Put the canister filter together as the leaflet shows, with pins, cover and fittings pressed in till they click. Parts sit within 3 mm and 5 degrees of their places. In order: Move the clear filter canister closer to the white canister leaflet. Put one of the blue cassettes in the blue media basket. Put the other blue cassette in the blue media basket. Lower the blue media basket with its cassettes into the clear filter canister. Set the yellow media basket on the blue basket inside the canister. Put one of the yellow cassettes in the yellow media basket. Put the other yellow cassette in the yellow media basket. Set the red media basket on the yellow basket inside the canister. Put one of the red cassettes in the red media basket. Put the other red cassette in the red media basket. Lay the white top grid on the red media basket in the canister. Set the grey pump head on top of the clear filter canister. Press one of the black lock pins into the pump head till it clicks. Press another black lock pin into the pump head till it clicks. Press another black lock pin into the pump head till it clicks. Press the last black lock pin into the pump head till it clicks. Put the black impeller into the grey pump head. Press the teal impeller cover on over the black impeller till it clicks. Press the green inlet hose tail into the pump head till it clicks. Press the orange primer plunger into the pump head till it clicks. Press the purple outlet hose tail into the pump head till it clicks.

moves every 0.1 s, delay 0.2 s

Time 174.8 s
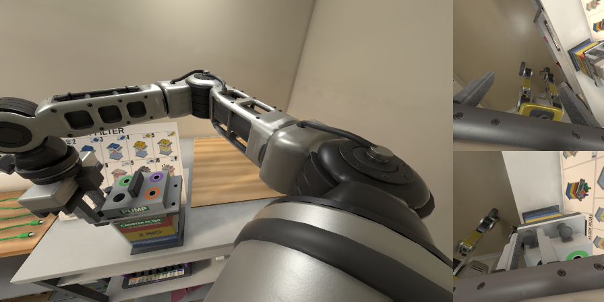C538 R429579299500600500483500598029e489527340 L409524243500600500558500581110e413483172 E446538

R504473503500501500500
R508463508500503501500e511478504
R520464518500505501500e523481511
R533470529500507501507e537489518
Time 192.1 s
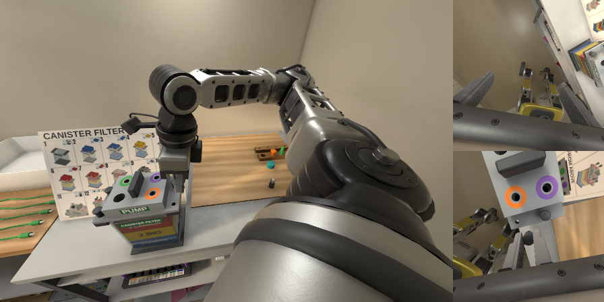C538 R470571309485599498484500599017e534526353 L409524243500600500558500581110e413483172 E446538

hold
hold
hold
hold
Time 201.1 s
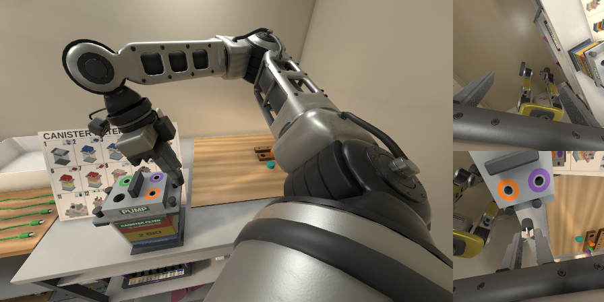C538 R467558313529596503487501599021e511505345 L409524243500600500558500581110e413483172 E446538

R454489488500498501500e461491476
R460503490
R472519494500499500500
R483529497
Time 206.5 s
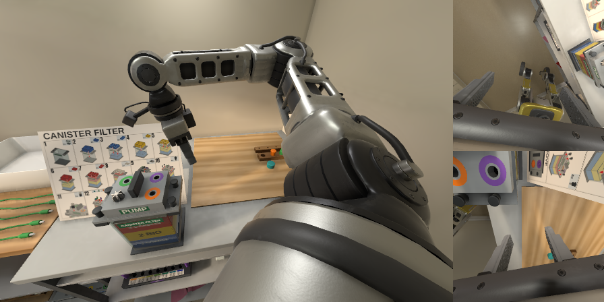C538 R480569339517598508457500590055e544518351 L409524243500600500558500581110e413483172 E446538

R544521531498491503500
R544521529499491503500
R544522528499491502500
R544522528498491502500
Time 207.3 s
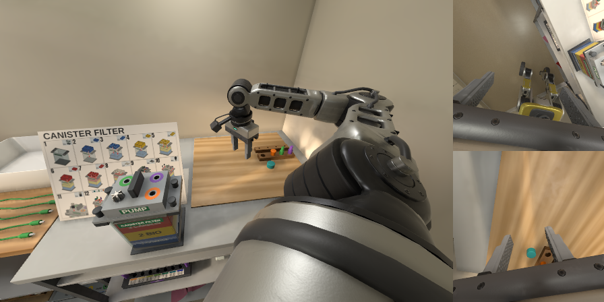C538 R518589365507600505434500576055e582540333 L409524243500600500558500581110e413483172 E446538

R544526525498491502500
R543528524498490502500e510508486
R540529522499491502500e506506491
R533528519499493502500e503504495
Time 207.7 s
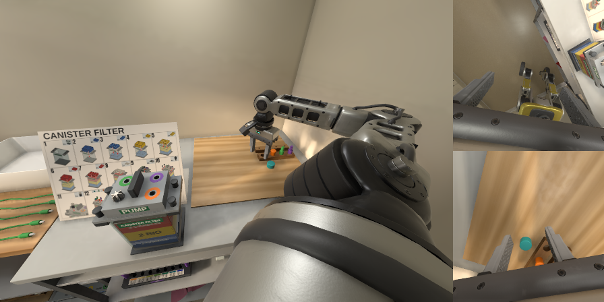C538 R538600377503600502424501565055e589544325 L409524243500600500558500581110e413483172 E446538

R525525513499495501500
R514519508
R506512503
R501505501
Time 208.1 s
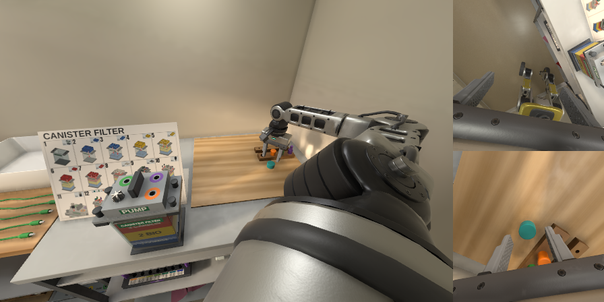C538 R551612384500600500419500558055e589545324 L409524243500600500558500581110e413483172 E446538

hold
hold
hold
hold
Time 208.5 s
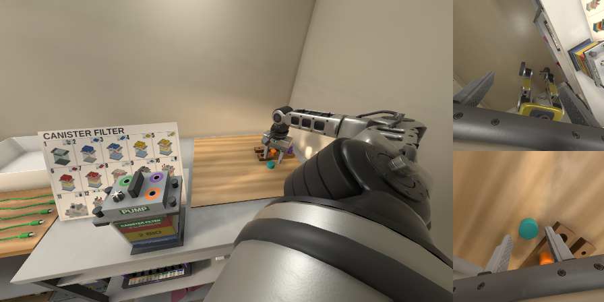C538 R552614385500600500419500558055e589544324 L409524243500600500558500581110e413483172 E446538

R500503500
R500508500
R500514500
R500517500500499500500
R500514500
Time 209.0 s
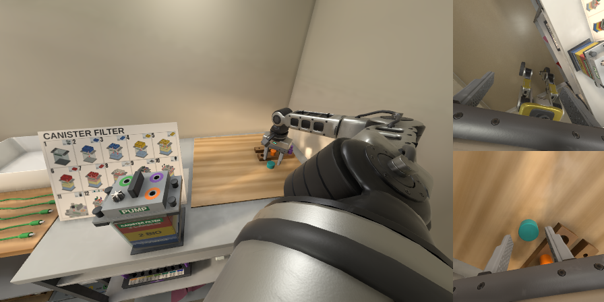C538 R552618385500600500419500558055e589544325 L409524243500600500558500581110e413483172 E446538

R500509500500500500470
R500505500
hold
hold
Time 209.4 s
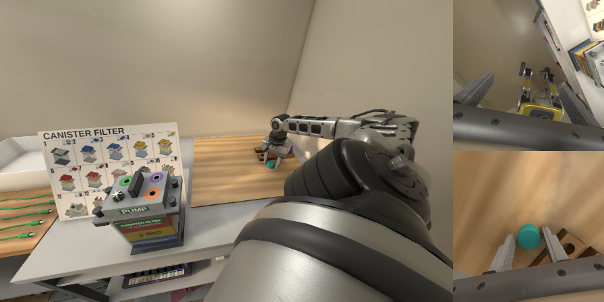C538 R552622385500600500418500558035e588544326 L409524243500600500558500581110e413483172 E446538

R500500500
R500494500
R499485499e503502496
R493472496500502500500e504503494
R486462492500504500500e504503494
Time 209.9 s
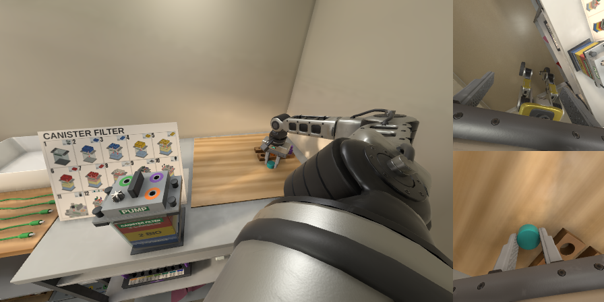C538 R552620384500600500418500558035e588544325 L409524243500600500558500581110e413483172 E446538

R475457485500506500500
R467457478500508500500
R461460474499509500500
R458464472499509500500e492497511
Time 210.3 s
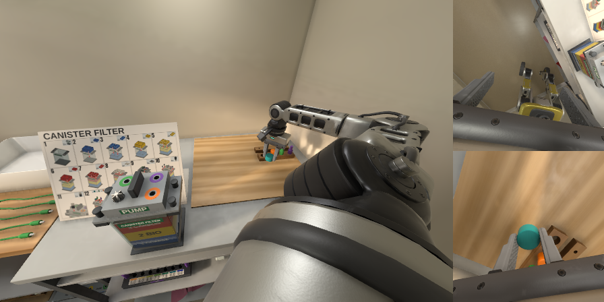C538 R544603379500600501423499563035e590544324 L409524243500600500558500581110e413483172 E446538

R455468470499509500500e487497516
R454470469499509500500
R454472469499509500500
R454474468499509500500
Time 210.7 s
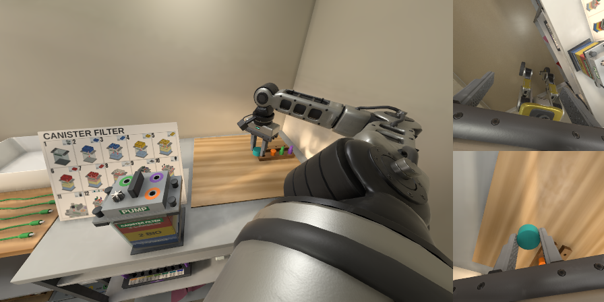C538 R525588367500600500432500573035e585542330 L409524243500600500558500581110e413483172 E446538

R453475467500509501500
R452476467500510501500
R452477467499510500500
R452478466499509500500
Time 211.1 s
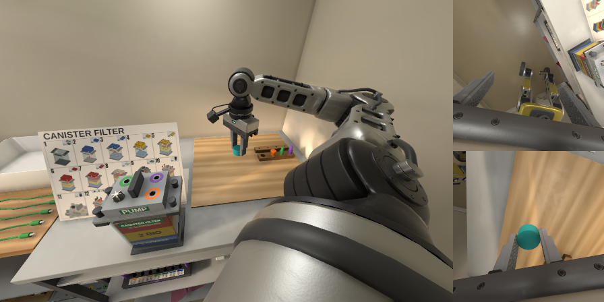C538 R505576353500600501443499582035e572533341 L409525243500600500558500581110e413483172 E446538

R452479466499509501500e452470519
R452480466499510501500e450468514
R451481466500510501500e446468509
R450483465500509500500e443470504
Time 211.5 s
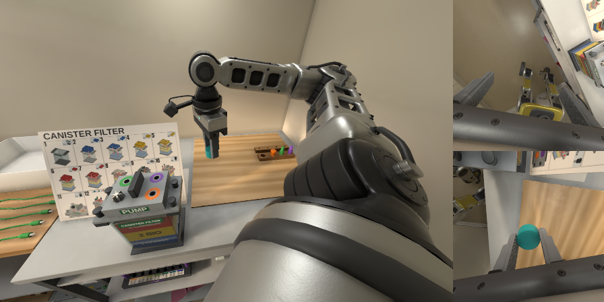C538 R484567337501600500455500589035e551520350 L409525243500600500558500581110e413483172 E446538

R450485465499509500500e442472498
R450488465499510501500e443475492
R450492465500510501500
R450498465500509501500
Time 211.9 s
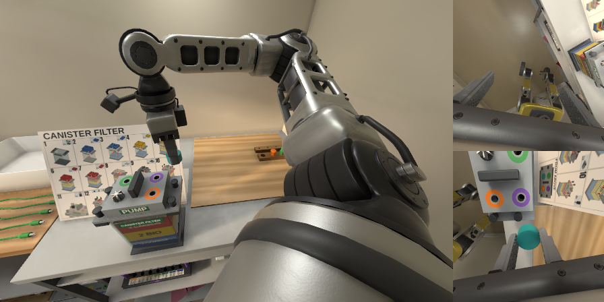C538 R462559322501600500469501595035e525507349 L409524243500600500558500581110e413483172 E446538

R457508470500507501500
R467517477500505501500
R480519487500504501500
R492516496e492503498
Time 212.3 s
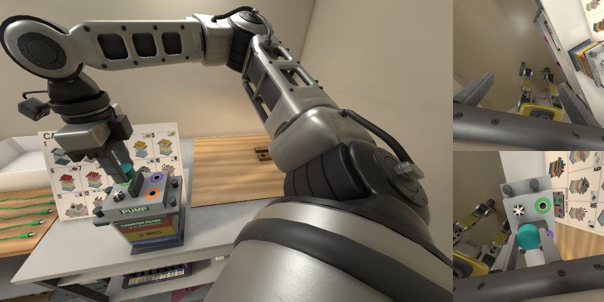C538 R443560307501600500480500598035e504504342 L409524243500600500558500581110e413483173 E446538

R498509500
hold
hold
hold
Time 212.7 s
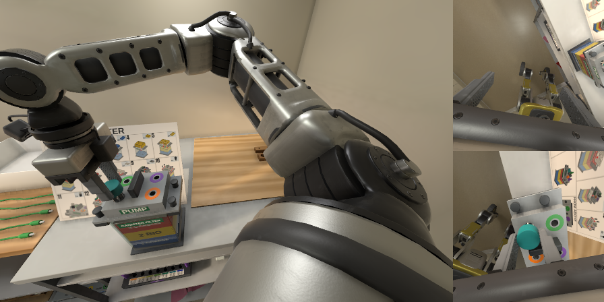C538 R439566305500600500483500599035e501505341 L409524243500600500558500581110e413483172 E446538

hold
hold
R500500501
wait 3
R501501500
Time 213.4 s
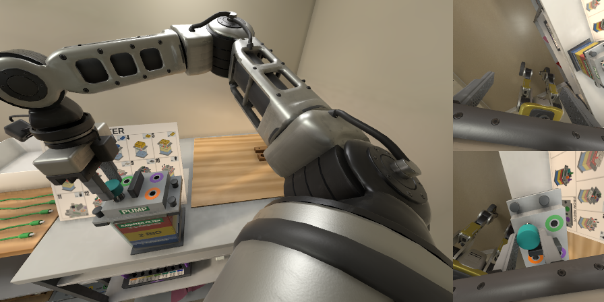C538 R439566305500600500483500599035e501505342 L409524243500600500558500581110e413483172 E446538

R501503500499500500500
R500507500
R500510500
R500511500
R500511500
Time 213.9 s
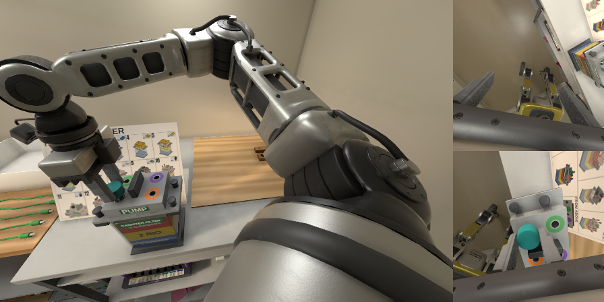C538 R439569305500600499483501599035e501507342 L409524243500600500558500581110e413483172 E446538

R500510500
R500508500
R500509500
R500512500
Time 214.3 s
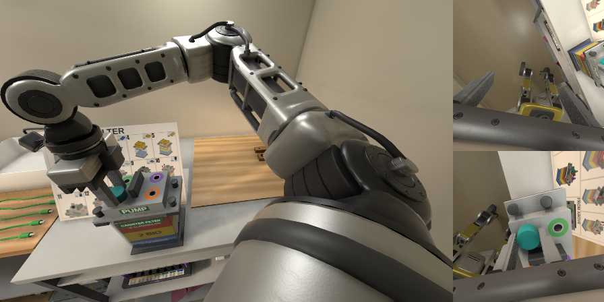C538 R439571306500600500483500599035e500508343 L409524243500600500558500581110e413483173 E446538

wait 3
R500506500
R500501500500500499512
R500500500
hold
